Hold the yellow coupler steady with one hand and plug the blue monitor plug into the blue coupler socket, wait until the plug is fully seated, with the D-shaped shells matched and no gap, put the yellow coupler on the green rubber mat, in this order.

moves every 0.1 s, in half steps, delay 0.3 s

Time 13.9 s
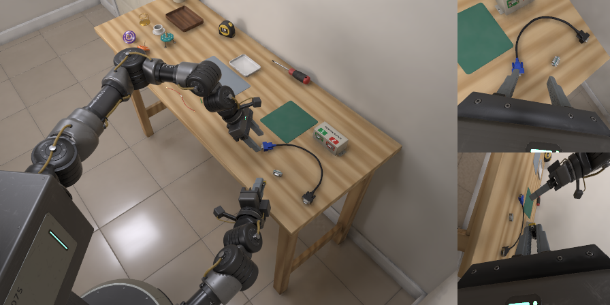C552 R512729400525526593482407531012e451715290 L514744449554584493489499401058e420684477

L498508519501480506500
L497504510502488504500
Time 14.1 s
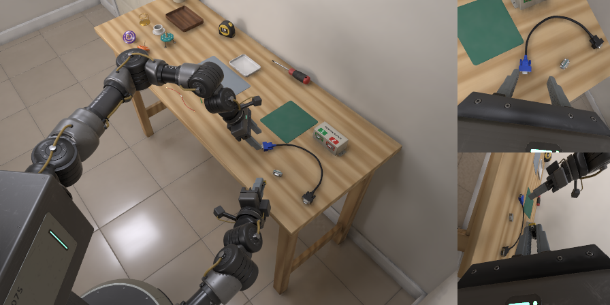C552 R512729400525526593482407531012e451715290 L514745452552585500501499400058e422685476

L499502504
hold
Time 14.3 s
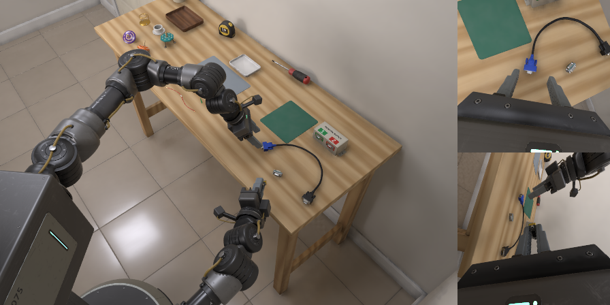C552 R512729400525526593482407531012e451715290 L514746454550586504509500400058e423685475

hold
hold
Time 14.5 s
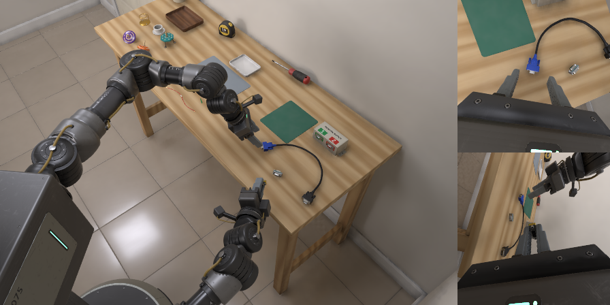C552 R512729400525526593482407531012e451715290 L513747455549587506511500401058e424685475

L510516500500500500496
L522536502500502500491
L530552504
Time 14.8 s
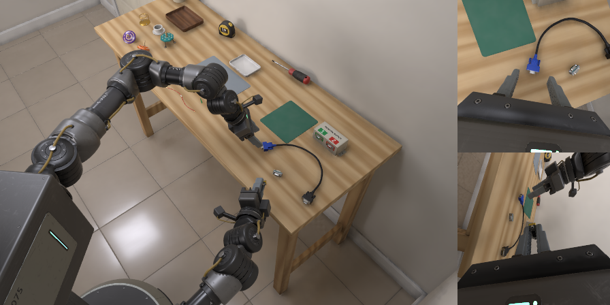C552 R512729400525526593482407531012e451715290 L514747455549587506511500401058e424685475

L533552504498502499500
L526544503
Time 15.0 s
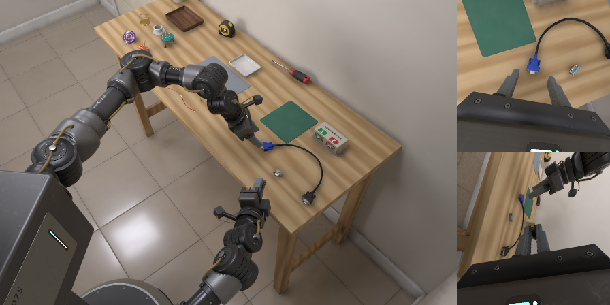C552 R512729400525526593482407531012e451715290 L515749455549587506511500401049e425686474

L517532501
L510516500
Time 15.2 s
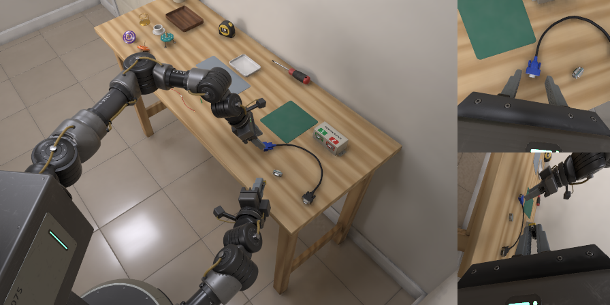C552 R512729400525526593482407531012e451715290 L518754455549587505510500401049e428688473

hold
hold
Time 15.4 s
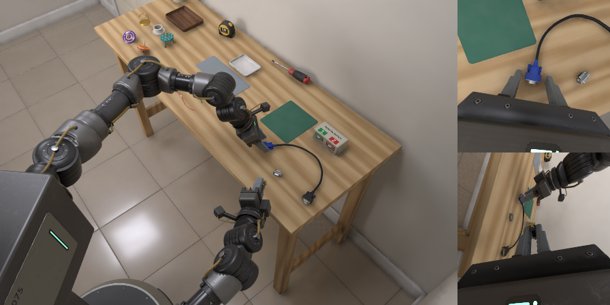C552 R512729400525526593482407531012e451715290 L520758456549587504510499400049e429690472

L498498499500500500460
L498498499500500500460
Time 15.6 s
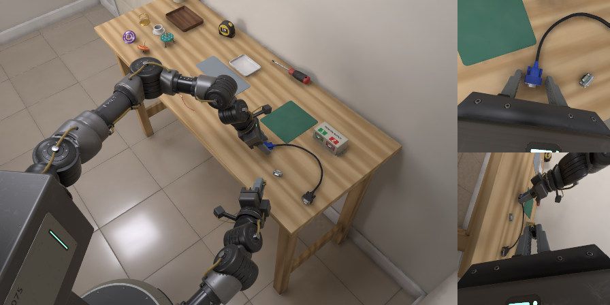C552 R512729400525526593482407531012e451715290 L521760456550587505510499401049e430690472

L500498500500500500460
hold
L500498500500502500466
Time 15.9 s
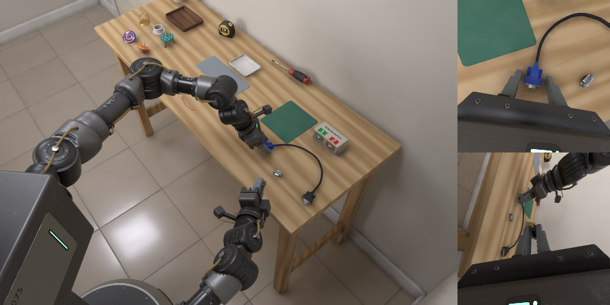C552 R512729400525526593482407531012e451715290 L521760456550587505510499401049e429690472

hold
L498496499
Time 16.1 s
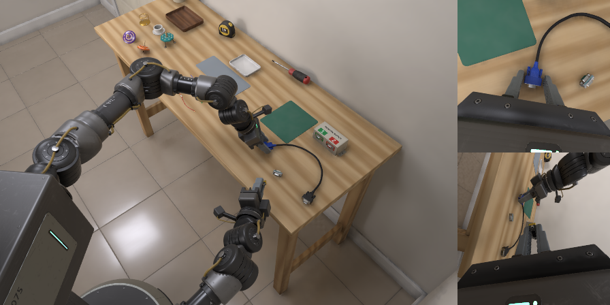C552 R512729400525526593482407531012e451715290 L521760456550587505510499401033e430690472

L498480499
L498458499500498500500e502478501
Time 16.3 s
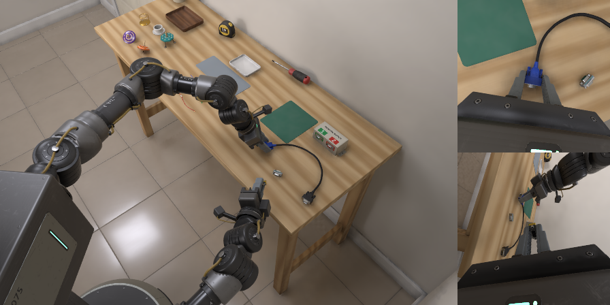C552 R512729400525526593482407531012e451715290 L521760456550587504509500400033e429690472

L500432497500492500500
L499420492498486499500
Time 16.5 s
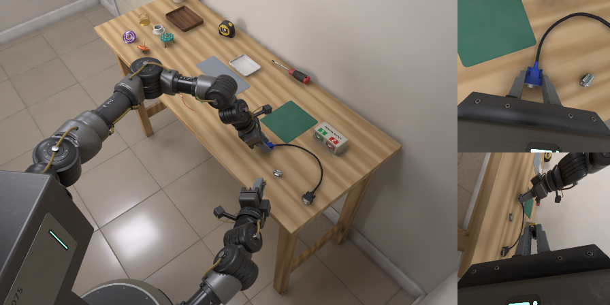C552 R512729400525526593482407531012e451715290 L521759456550587504509499400033e429690472

L499428486496476499500
L497448482493466499500
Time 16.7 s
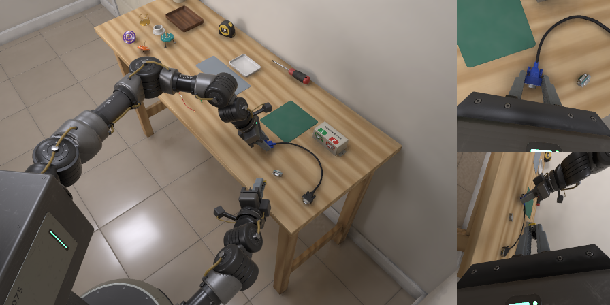C552 R512729400525526593482407531012e451715290 L521755456550587504510499400033e429687472

L498464480493460499500
L498474477493460499500
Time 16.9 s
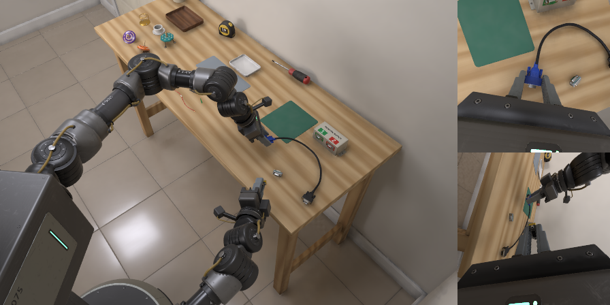C552 R512729400525526593482407531012e451715290 L521746455550586506515498401033e430685472

L498478477493460499500e535482480
Re500500500 L498480477493460499500e533474478
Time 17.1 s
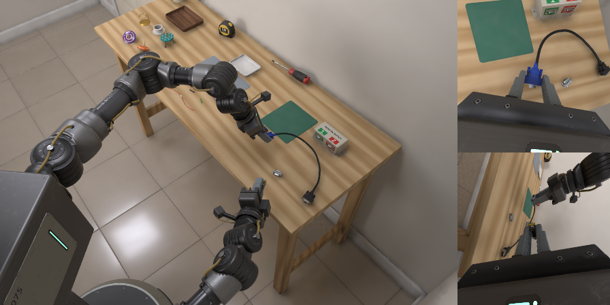C552 R512729400525526593482407531012e451715290 L521742453549587510528496404033e433684470

L497482479493460499500e535468477
L495484478492460501500e533460476
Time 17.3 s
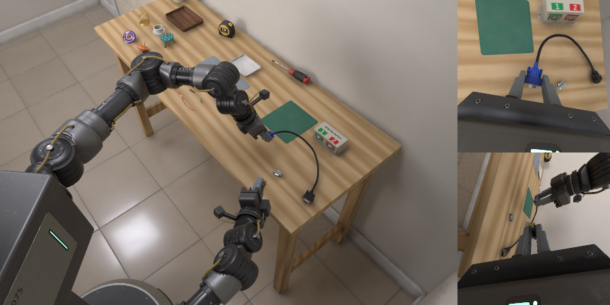C552 R512729400525526593482407531012e451715290 L520740451548587514540493409033e436683469

L495486475492462501500e532450474
L496486471490460500500e531444471
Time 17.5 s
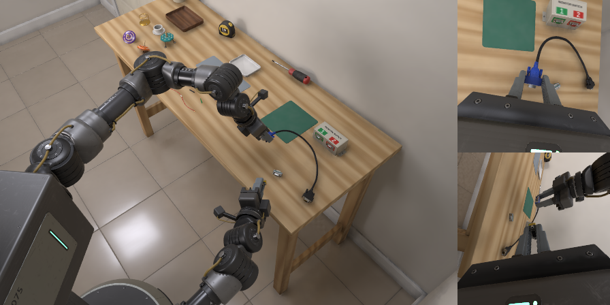C552 R512729400525526593482407531012e451715290 L520738449546587519552491415033e439680467

L494488466490460500500e532444467
L494486464490460500500e532446464
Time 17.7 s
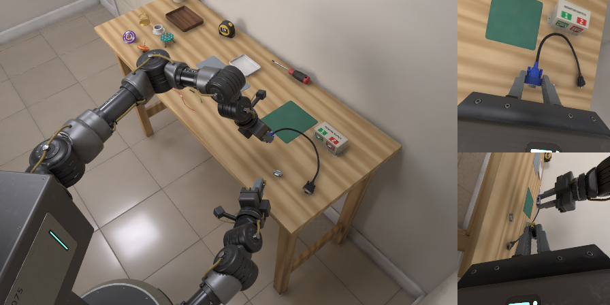C552 R512729400525526593482407531012e451715290 L520736447543588522563488423033e442675464

L493486458490462500500e532446461
L492488450487462500500e532450459
